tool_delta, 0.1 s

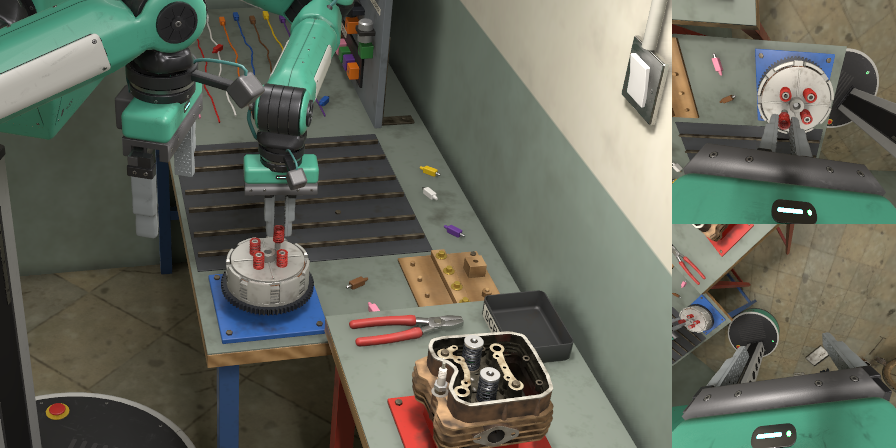R -141 636 978, 0 100 0, -20 0 -98, 110. L -35 998 1454, 0 100 -1, -99 0 -10, 17. Base. Camera 1138, 3 56 83, 100 -5 0

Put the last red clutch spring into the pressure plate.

R500500500500500500500 L499500514500500500495 B500500500
